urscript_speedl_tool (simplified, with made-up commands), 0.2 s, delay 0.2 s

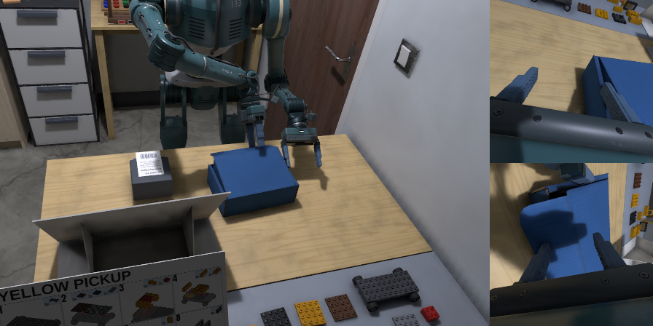R 134 801 1015, 24 76 -61, 29 -65 -70, 66. L 295 834 975, 16 49 -85, -98 -3 -21, 100. Base. Camera 926, 8 66 75, 99 -12 0

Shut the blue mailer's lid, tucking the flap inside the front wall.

right: speedl(in_tool([-0.002, 0.047, 0.006, 0.02, 0.00, 0.00]), a=5)
right: rq_move(101)
left: speedl(in_tool([0.000, 0.000, 0.000, 0.00, 0.00, 0.00]), a=5)
left: rq_move(23)
set_base([0.000, 0.000, 0.00])
